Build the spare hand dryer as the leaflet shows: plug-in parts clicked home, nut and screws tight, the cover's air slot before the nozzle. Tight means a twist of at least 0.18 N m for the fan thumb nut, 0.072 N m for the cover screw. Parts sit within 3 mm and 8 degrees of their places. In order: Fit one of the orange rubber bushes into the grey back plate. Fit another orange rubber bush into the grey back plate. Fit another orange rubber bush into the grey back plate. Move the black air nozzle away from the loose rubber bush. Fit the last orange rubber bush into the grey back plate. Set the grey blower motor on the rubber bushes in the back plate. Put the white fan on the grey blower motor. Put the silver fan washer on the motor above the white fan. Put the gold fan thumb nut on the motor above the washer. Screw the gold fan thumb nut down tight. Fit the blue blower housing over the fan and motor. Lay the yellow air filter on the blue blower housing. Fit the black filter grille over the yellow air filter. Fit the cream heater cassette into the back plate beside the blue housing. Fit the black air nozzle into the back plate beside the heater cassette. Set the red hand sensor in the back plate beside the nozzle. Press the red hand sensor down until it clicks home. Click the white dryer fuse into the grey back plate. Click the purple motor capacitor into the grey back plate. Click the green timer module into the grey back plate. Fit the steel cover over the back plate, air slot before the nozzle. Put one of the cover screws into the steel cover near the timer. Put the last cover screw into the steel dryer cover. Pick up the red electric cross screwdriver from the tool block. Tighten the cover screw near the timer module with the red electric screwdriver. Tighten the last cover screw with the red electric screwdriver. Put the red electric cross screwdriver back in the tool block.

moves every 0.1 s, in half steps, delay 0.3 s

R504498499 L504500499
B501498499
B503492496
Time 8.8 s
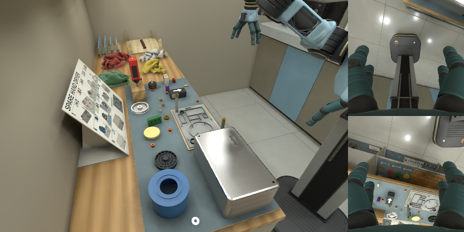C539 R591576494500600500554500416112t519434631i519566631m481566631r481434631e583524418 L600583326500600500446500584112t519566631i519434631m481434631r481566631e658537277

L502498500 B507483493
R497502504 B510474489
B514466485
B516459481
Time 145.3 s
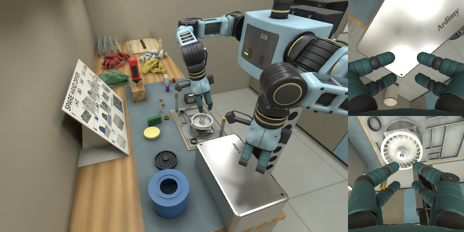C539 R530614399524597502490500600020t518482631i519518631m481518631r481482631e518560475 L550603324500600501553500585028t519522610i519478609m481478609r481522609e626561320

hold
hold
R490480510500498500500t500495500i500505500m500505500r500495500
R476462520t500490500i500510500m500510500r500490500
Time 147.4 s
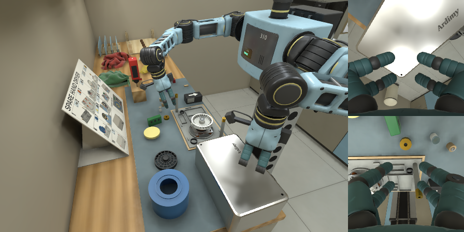C539 R493625424524597507474500597040t518472631i519528631m481528631r481472631e514567489 L550603324500600501553500585028t519522610i519478609m481478609r481522609e626561320

hold
hold
R504504503497500504500
R504510503497500507500
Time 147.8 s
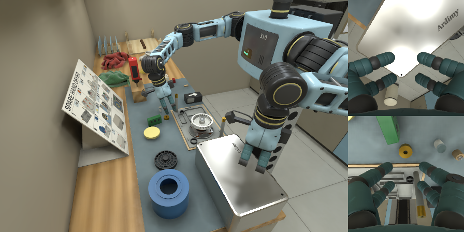C539 R493630424524597507474500597040t518472631i519528631m481528631r481472631e514568489 L550603324500600501553500585028t519522610i519478609m481478609r481522609e626561320

R506522503496500511500
R506532503498500512500
R504544503
R502550502
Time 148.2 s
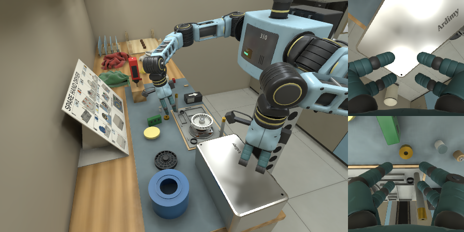C539 R493631424521598506474500597040t518472631i519528631m481528631r481472631e514568490 L550603324500600501553500585028t519522610i519478609m481478609r481522609e626561320

R502546502
R502536502
R502522502498500502500
hold
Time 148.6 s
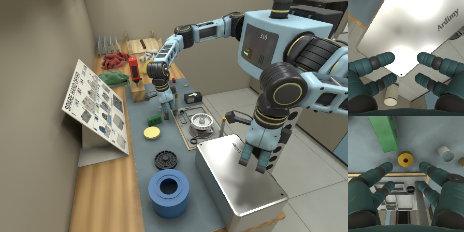C539 R493638424517598505474499597040t518472631i519528631m481528631r481472631e514571491 L550603324500600501553500585028t519522610i519478609m481478609r481522609e626561320

hold
Rt500505500i500496500m500495500r500505500
hold
Rt500505500i500496500m500495500r500505500
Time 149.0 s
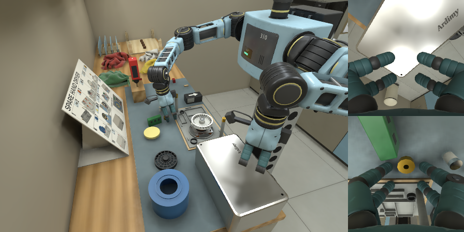C539 R493641424517598504474500597040t518472631i519528631m481528631r481472631e514573491 L550603324500600500553500585028t519522610i519478609m481478609r481522609e626561320

Rt500505500i500496500m500495500r500505500
Rt500505500i500496500m500495500r500504500
Rt500502500i500499500m500499500r500501500
Rt500507498i500491498m500491497r500509497
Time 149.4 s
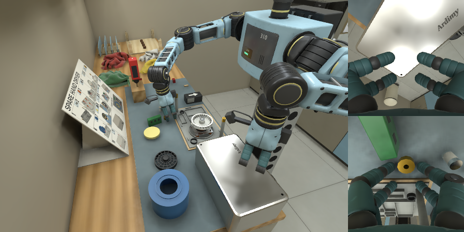C539 R493641424517598504474500597031t518476631i519524631m481524631r481477631e514573490 L550603324500600501553500585028t519522610i519478609m481478609r481522609e626561320

Rt500513495i500482494m500481493r500519493
Rt500516494i500477491m500477491r500523491
Rt500509497i500487496m500491497r500509497
Rt500506498i500491497m500502501r500498501
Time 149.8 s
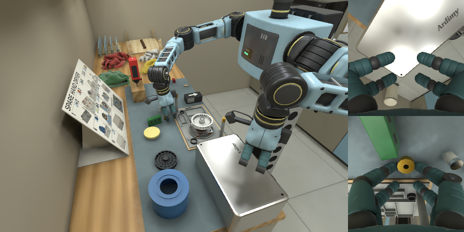C539 R493641424517598504474500597023t518480631i519519630m481518630r481483630e514573491 L550603324500600501553500585028t519522610i519478609m481478609r481522609e626561320

Rt500504499i500494498m500505502r500495502
Rt500503500i500496499m500507503r500493503
Rt500502500i500498500m500507503r500493503
Rm500506502r500494502
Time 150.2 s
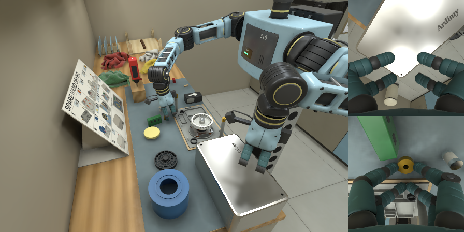C539 R493642424517598504474500597021t518481630i519519630m481508627r481493627e514573491 L550603324500600501553500585028t519522610i519478609m481478609r481522609e626561320

R502496502t500501500i500499500m500504501r500495501
R502488502m500504501
R502474502t500501500
R502456502i500497499m500500499r500501500
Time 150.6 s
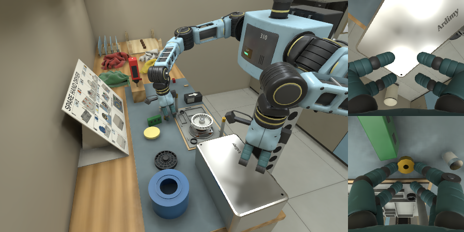C539 R493641424517598504474500597023t518481631i519520630m481515630r481486630e514573491 L550603324500600501553500585028t519522610i519478609m481478609r481522609e626561320

R504430503t500503499i500495498m500498499r500502499
R504400501m500497499r500503499
R511378496t500505499i500494498m500496499r500504499
R522366490i500493498m500496499r500504499
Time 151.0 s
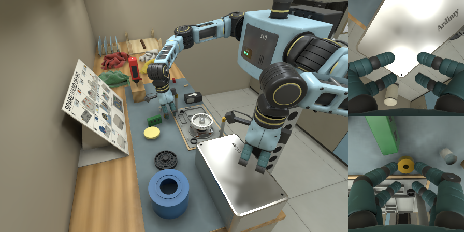C539 R493637424517598504474500597024t518480631i519520631m481517630r481484630e514571491 L550603324500600501553500585028t519522610i519478609m481478609r481522609e626561320

R543370477
R568384462t500503499i500495499m500500501r500500501
R589414447t500502499i500496499m500502501r500498501
R605446436i500497499m500503501r500496501
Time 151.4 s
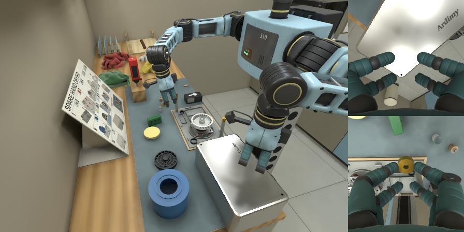C539 R496616422516599504474500597022t518481631i519519630m481513629r481488629e513561492 L550603324500600501553500585028t519522610i519478609m481478609r481522609e626561320

R617482430t500501500i500498500m500503501
R619510429m500503501r500497501
R616536432t500501500i500498500m500503501r500498501
R607556439t500501500i500498500
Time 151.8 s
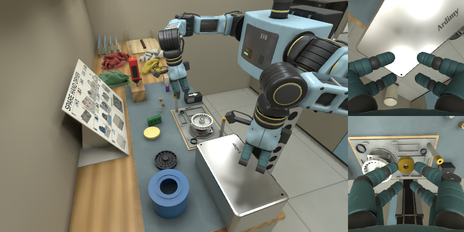C539 R509605414516599504474500597023t518481631i519520630m481515630r481486630e514557488 L550603324500600500553500585028t519522610i519478609m481478609r481522609e626561320

R586566451r500498500
R557566468i500499499
R531552485t500501500m500501500r500499500
R513530496
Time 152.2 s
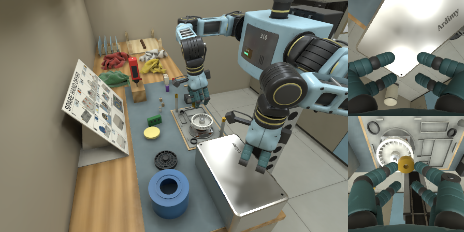C539 R527611402517598505474499597024t518480631i519520631m481518631r481483631e517558478 L550603324500600500553500585028t519522610i519478609m481478609r481522609e626561320

Ri500499500
R502502502
R502500502
hold
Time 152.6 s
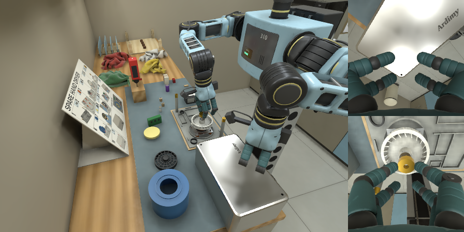C539 R532619399517598505474500597024t518480631i519521631m481518631r481482630e519563473 L550603324500600500553500585028t519522610i519478609m481478609r481522609e626561320

hold
R502500502502500500500
R500500500
R502502500
R502506500502500500500
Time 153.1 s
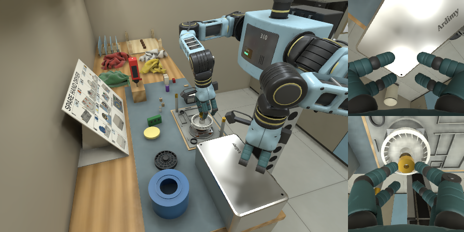C539 R532619399517598504474500597024t518480631i519521631m481519631r481482630e519563473 L550603324500600501553500585028t519522610i519478609m481478609r481522609e626561320

R502512502
R502516502
hold
hold
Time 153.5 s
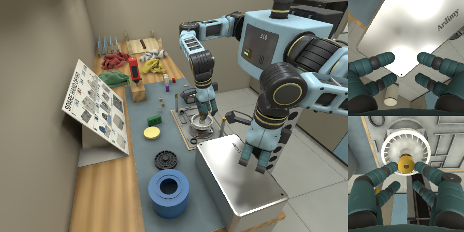C539 R532620398517598506474499597024t518480631i519521631m481519631r481482630e519563472 L550603324500600501553500585028t519522610i519478609m481478609r481522609e626561320

R502502502
hold
hold
hold
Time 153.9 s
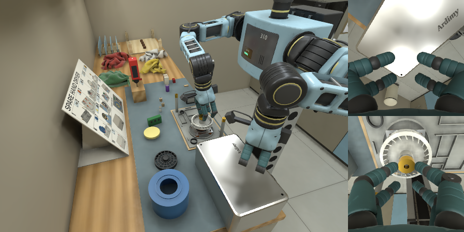C539 R532622398517598506474498597024t518481631i519521631m481519631r481482630e519564472 L550603324500600501553500585028t519522610i519478609m481478609r481522609e626561320

hold
R502500498500528500500
R501500494500558502500e496494509
R500500490498596502500
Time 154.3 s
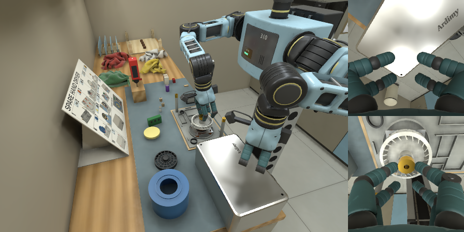C539 R532622398517598506474498597024t518481631i519521631m481519631r481482630e519564472 L550603324500600501553500585028t519522610i519478609m481478609r481522609e626561320

R498500487498620502500
R496500487498638500500
R494500487498644500500
R490498488498648500500
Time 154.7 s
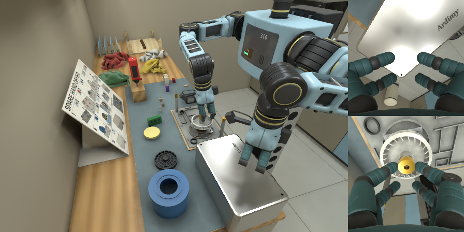C539 R532622397517599502499498600025t518481631i519521631m481519631r481482630e519563473 L550603324500600501553500585028t519522610i519478609m481478609r481522609e626560320

R488498490498648500500
R483498493498648500500
R482498497498646500500
R481498503498646500500
